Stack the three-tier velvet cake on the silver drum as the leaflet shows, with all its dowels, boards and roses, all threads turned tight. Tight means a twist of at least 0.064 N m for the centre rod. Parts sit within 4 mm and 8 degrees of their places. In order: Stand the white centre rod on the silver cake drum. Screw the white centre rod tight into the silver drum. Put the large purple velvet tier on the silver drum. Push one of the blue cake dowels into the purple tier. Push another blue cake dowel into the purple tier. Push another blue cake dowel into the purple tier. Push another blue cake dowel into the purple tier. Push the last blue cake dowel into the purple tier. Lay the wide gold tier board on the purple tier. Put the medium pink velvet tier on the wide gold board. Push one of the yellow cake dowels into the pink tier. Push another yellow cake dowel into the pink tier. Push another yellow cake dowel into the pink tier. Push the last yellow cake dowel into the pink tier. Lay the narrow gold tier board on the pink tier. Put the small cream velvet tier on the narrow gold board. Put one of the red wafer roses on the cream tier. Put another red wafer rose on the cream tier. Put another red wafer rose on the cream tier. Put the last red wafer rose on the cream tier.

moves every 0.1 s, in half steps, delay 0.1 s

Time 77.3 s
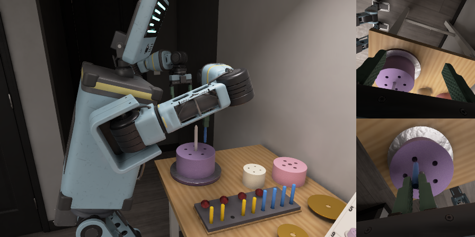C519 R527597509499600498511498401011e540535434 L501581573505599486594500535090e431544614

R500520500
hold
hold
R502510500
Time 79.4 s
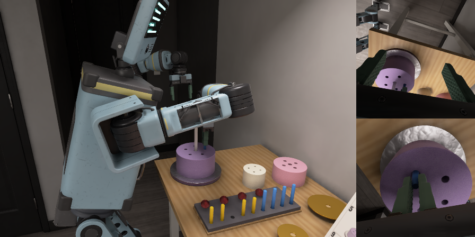C519 R527620508500600498511498401011e543548437 L501581573505599486594500535090e431544614

R500516500
hold
hold
hold
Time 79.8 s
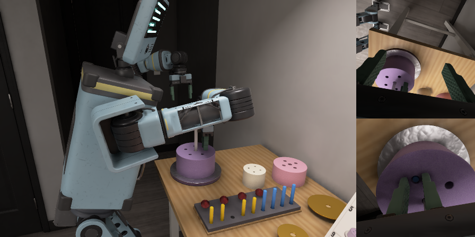C519 R527623509500600498510498401022e543549437 L501581573505599486594500535090e431544614

hold
R502482498500498500500e497484497
R504466491500496500504
R519468465500490500500
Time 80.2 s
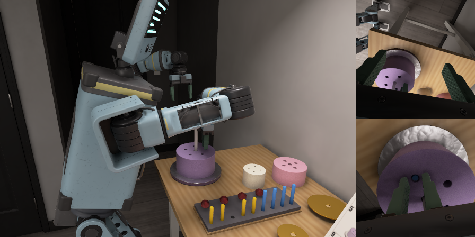C519 R527618507500600498513498401026e542546436 L501581573505599486594500535090e431543614

R535480435500484500500 L500502500
R548488416500480500500
R552496409500476500500e506498405
R552500407500474500500e500500406
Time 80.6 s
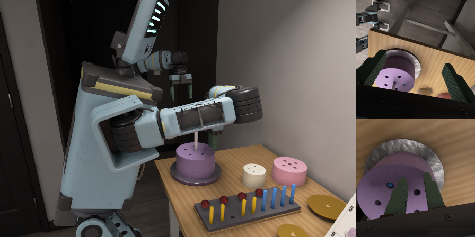C519 R536617491500600499527499404026e544545417 L501581573505599486594500535090e431544614

R550500410500476500500e495504409
R550500410498476500500
R552500407498474500500
R552500407500474500500
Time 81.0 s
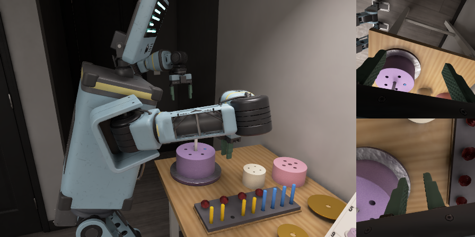C519 R547616471499600499545499411026e542547396 L501581573505599486594500535090e431544614

R552500409500476500500
R550500410498476500500e472504424
R552500409498476498500
R552498409500476498500
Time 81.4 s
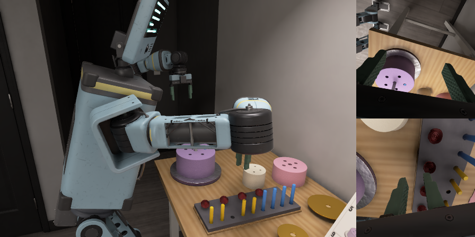C519 R559616450499600499561500421026e536549379 L501581573505599486594500535090e431543614

R550502410500476500500
R546508417498476500500
R539516432498480500500
R522526460
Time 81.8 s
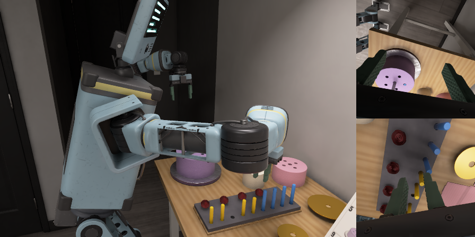C519 R568618432498600499573501432026e530553368 L501581573505599486594500535090e431543614

R509530486500496498500e497504495
R502520498
hold
hold
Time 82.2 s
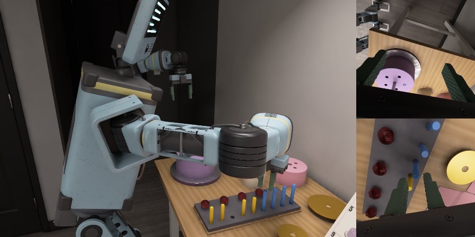C519 R569622430499600499575500434026e530554367 L501581573505599486594500535090e431544614

hold
R502514502
R502528502
R502532502
R500528500
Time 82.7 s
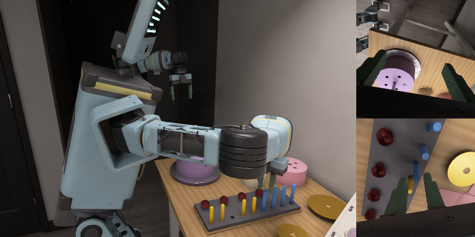C519 R570626431499600499575500433026e531556368 L501581573505599486594500535090e431544614

R500518500
hold
hold
R500498500500500500495
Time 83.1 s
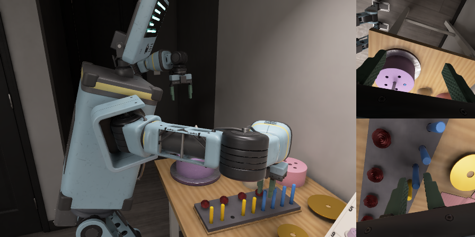C519 R570629431499600499575500433026e531557368 L501581573505599486594500535090e431543614

hold
hold
R500500500500500500495
hold
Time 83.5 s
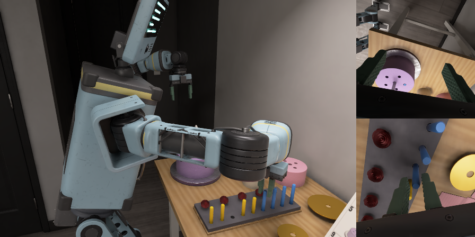C519 R570629431499600499575500433016e531556368 L501581573505599486594500535090e431543614

R500500500500500500495
hold
R500500500500500500497
hold
R500500500500500500497
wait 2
R500484500
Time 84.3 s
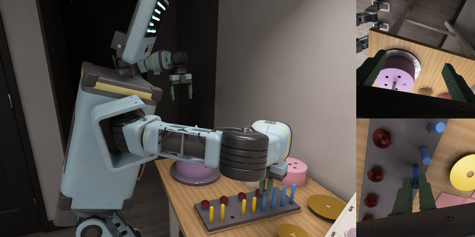C519 R570629431499600499575500433011e531556368 L501581573505599486594500535090e431544614

R498466502
R493448514500498500500
R486440532500496500500
R478446560500492500500e517470531
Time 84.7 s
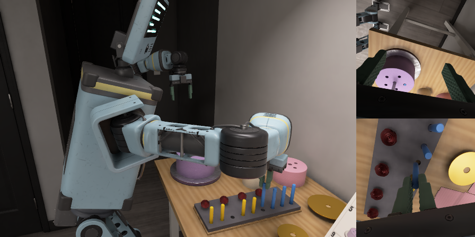C519 R568619434499600499576500435011e531553369 L501581573505599486594500535090e431543614

R469460582500488502500e527470549
R462468592498486502500e531474561
R462468592500486500500e531478569
R462468592500486500500e527478570
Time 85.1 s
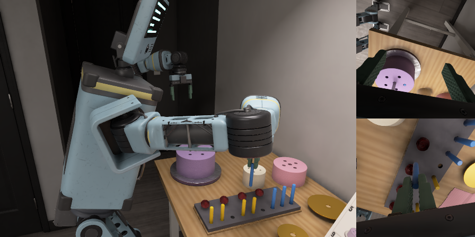C519 R561611453499600498582500443011e537547381 L501581573505599486594500535090e431544614

R462466592500486500500e524476575
R462468592500486500500e519472578
R463468594502486500500
R462468592502486500500
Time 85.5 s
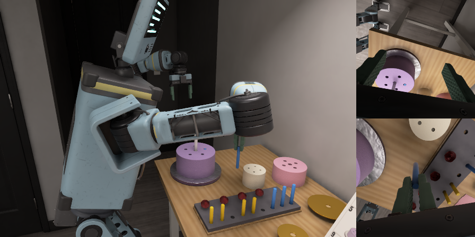C519 R552602476499600498588500453011e542541399 L501581573505599486594500535090e431543614

R462470590500488502500
R464468591500488500500e502478585
R462468592500486500500e496476585
R455470587500486500500e492482586
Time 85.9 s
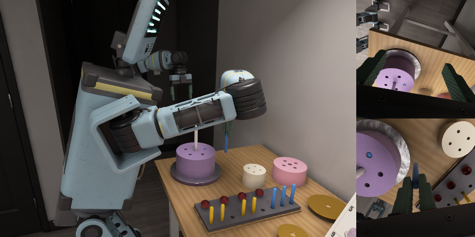C519 R545596494499600498592500461011e542537418 L501581573505599486594500535090e431544614

R448472583502486500500e487482581
R434480573502486500500
R421486562500484500500
R416496549500486500500
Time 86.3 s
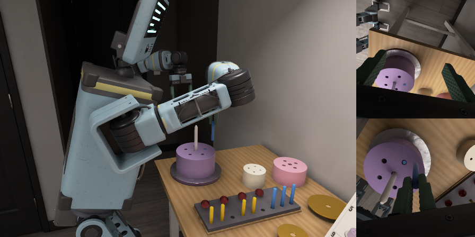C519 R528591512500600498596500473011e539534435 L501581573505599486594500535090e431544614

R418502538500488500500
R436514524500492502500e487494534
R460528513502494502500e494502520
R483534506e502514510
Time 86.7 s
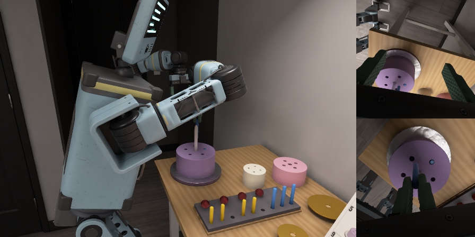C519 R517595516500600498598500478011e536533443 L501581573505599486594500535090e431544614

R496532501500500500500
R500518500
hold
R500500500
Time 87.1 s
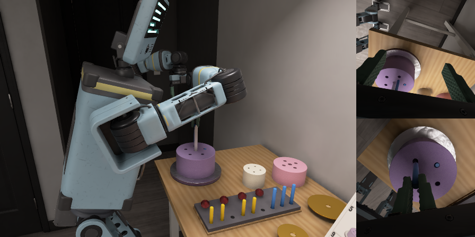C519 R516599517500600498598500478011e537536444 L501581573505599486594500535090e431544614

hold
R500502500
R500510502
R501518504
R501522504
